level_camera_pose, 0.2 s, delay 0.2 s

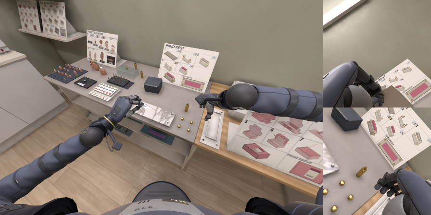R 204 400 325, 0 100 0, -1 0 100, 62, tips 15 8 124, 21 86 125, 4 85 126, -13 86 121, -27 87 110. L -98 368 340, 52 53 67, -33 85 -41, 0, tips 14 -42 123, 19 -52 125, 4 -53 125, -12 -46 120, -28 -50 109. Base. Head 0 49. Camera 1373, 0 75 66, 100 0 0
R551600331500600500499500600062t500500500i500500500m500500500r500500500l500500500 L476592335552553567467585459000t500500500i500500500m500500500r500500500l500500500 B500500500 E500500

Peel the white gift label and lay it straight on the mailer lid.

Rt500501500l500503499 L476592335552553567467585458000t504485494i500513494m501505497r499501500l500499500 B447500501
